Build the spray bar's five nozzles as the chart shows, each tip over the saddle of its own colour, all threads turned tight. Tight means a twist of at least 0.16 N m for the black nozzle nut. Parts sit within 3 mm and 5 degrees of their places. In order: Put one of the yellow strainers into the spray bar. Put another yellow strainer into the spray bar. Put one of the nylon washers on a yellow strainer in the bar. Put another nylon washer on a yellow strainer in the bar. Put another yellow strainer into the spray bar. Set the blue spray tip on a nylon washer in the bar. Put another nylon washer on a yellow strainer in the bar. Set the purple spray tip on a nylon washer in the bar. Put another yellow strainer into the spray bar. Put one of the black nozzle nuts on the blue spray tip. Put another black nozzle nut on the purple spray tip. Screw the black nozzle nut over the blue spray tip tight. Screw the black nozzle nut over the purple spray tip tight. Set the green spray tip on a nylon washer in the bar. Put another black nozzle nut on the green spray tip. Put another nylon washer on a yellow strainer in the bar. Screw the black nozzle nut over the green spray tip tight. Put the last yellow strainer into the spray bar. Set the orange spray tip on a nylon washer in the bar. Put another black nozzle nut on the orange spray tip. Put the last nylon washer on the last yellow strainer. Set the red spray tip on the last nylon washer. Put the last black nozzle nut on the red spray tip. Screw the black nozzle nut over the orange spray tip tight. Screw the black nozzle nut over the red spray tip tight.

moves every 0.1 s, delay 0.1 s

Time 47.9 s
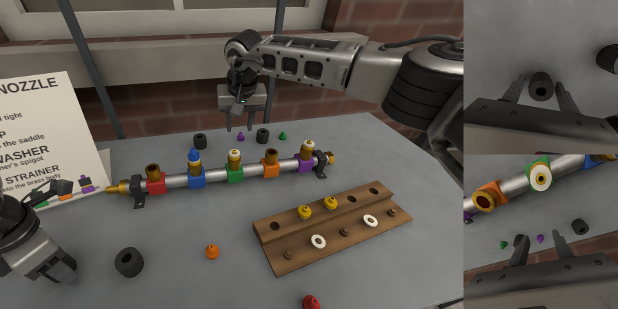C541 R506582372498596527400500492045e561527310 L420606288500600500585500448060e371532238

R506511539515500501500
R506513540514500502500
R505516534510500501500
R503517525506500501500
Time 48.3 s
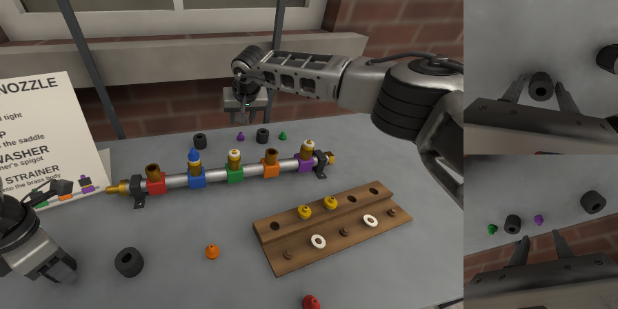C541 R508587391496587548400500492045e557533310 L420606288500600500585500448060e371532238

R502514515
R501510507502500500500
R500506502
hold
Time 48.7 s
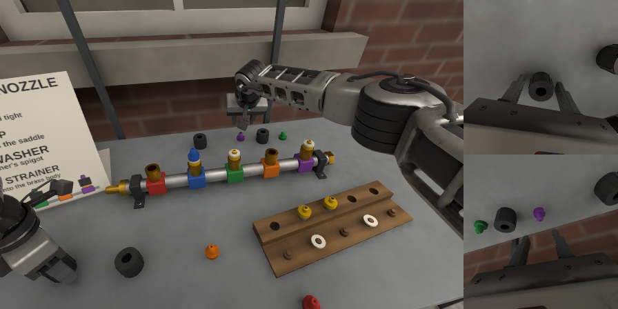C541 R509592396496585552400500492045e554536310 L420606288500600500585500448060e371532238

hold
R500500500
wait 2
R499507499
R497514499
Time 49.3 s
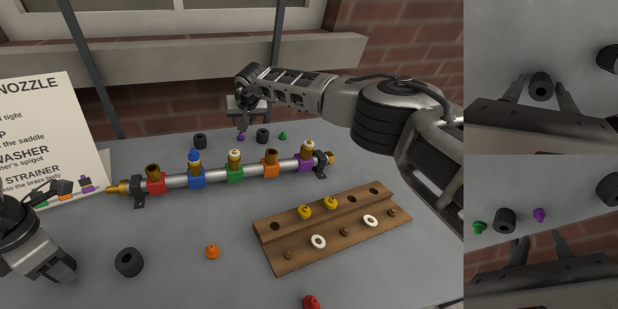C541 R509593397496585552400500492045e554537310 L420607288500600500585500448060e371532238

R498517499
R499516500
R500516500
R500516499
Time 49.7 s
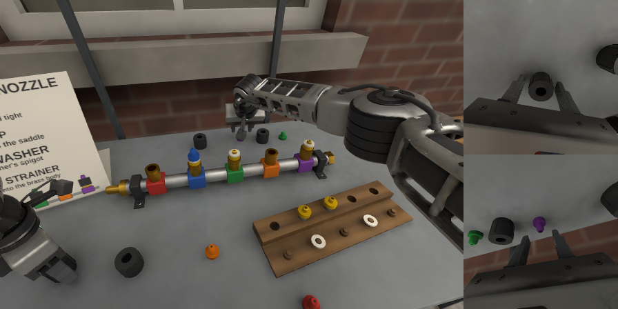C541 R508601396496585552400500492045e552541310 L420606288500600500585500448060e371532238

R500511500
R499507500
R499503500
hold
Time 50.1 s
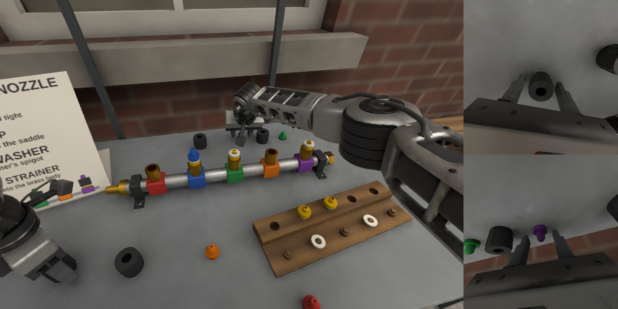C541 R508604396496585552400500492045e551543310 L420607288500600500585500448060e371532238

hold
R501500500500500500465
hold
hold
hold
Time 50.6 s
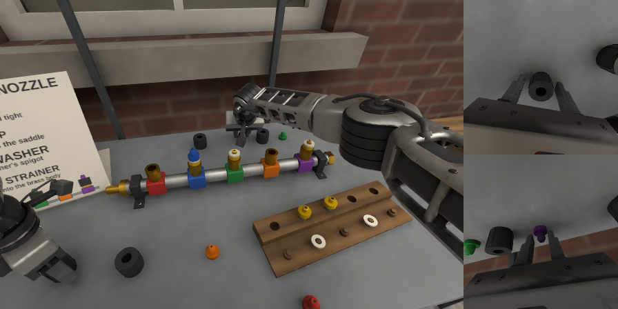C541 R508605396496585552400500492015e551543310 L420607288500600500585500448060e371532238

hold
R500499500500500500495
R501496499500500500504
R503489497
R509482492
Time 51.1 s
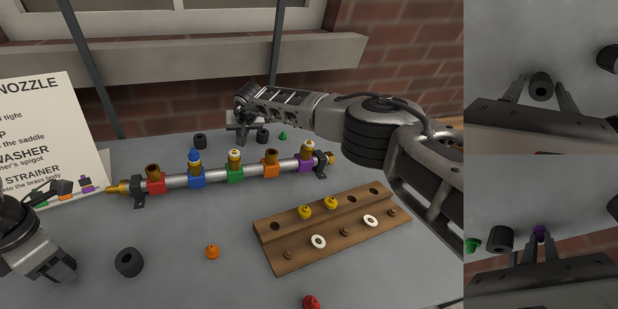C541 R509602396496585552400500492015e553541310 L420607288500600500585500448060e371532238

R517477484
R524474478
R527474475
R528475474e543478490
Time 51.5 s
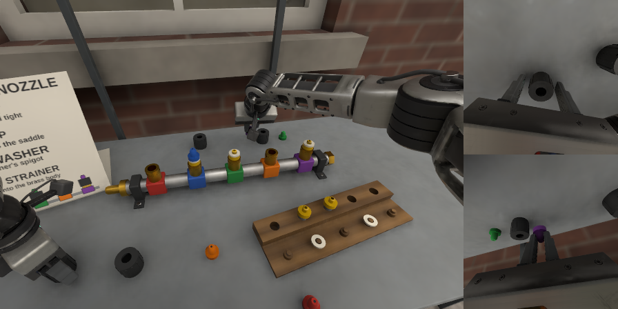C541 R518592387496585553400500492015e571533309 L420607288500600500585500448060e371532238

R528475474e540478487
R529476474
R529476474
R529477473
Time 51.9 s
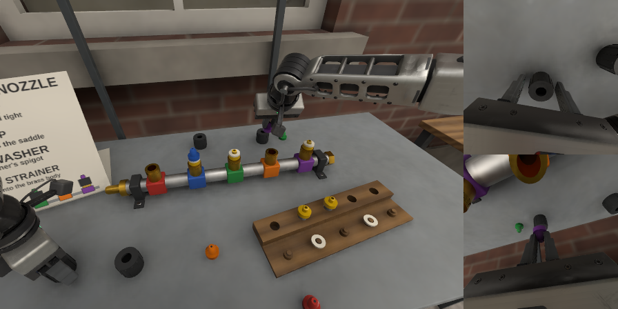C541 R529582377496585553400500492015e584526304 L420606288500600500585500448060e371532238

R529477473
R529477473
R530477473
R527480476
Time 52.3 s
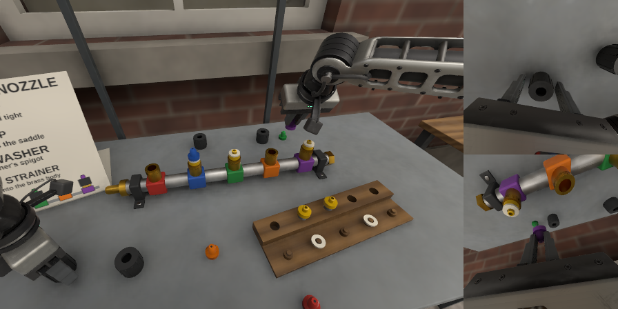C541 R541572366496585553400500492015e600521295 L420606288500600500585500448060e371532238

R523485480
R516492486
R510497492
R504500496
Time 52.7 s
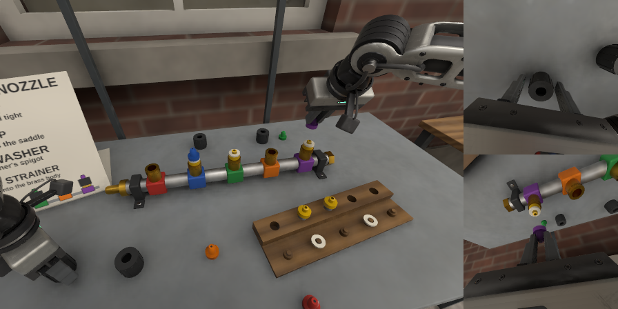C541 R550567358496585552400500492015e609520286 L420606288500600500585500448060e371532238

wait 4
R500500500
hold
hold
R501508500
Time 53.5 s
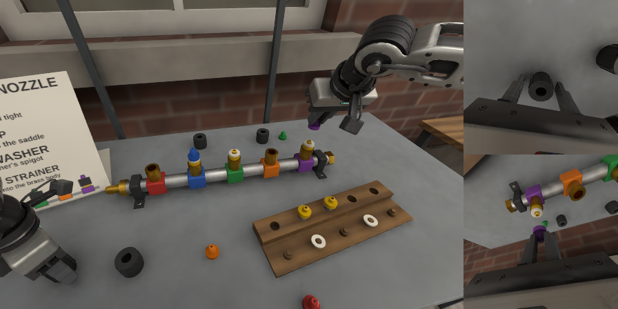C541 R551567357496585552400500492015e610520285 L420606288500600500585500448060e371532238

R501517500
R501521500
R500518500
R500514500
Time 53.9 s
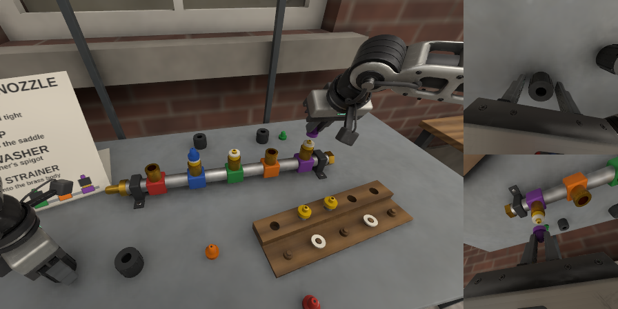C541 R551574357496585552400500492015e611523285 L420606288500600500585500448060e371532238

R500510500
R500507500
R500505500
R500504500
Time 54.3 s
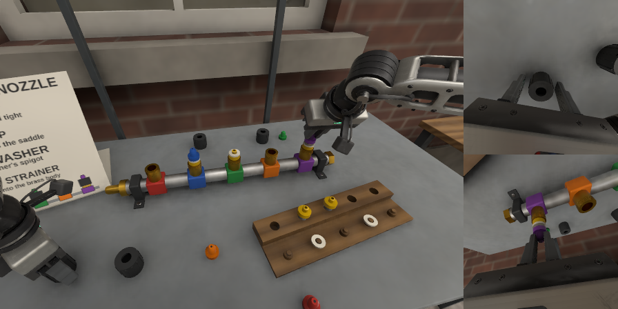C541 R551578357496585552400500492015e611525285 L420606288500600500585500448060e371532238

R500503500
hold
hold
hold
R500500500500500500530
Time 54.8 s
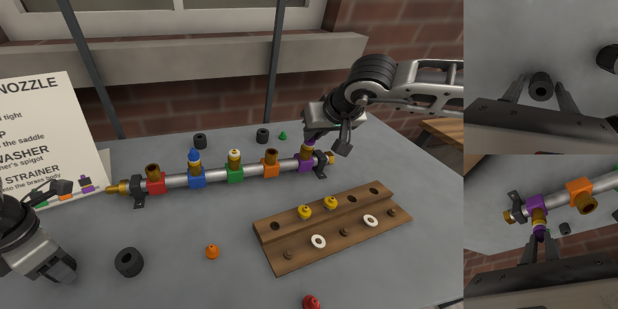C541 R551579357496585552400500492015e611525285 L420606288500600500585500448060e371532238

hold
hold
hold
R500496500
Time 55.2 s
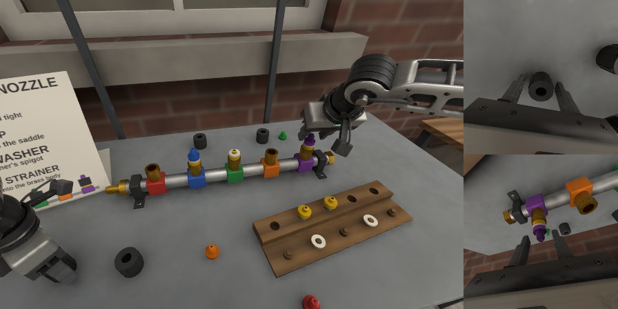C541 R551579357496585552400500492045e611525285 L420606288500600500585500448060e371532238

R500488500
R502486491497500500500
R504492476492501500500e505491492
R505502462485500499500
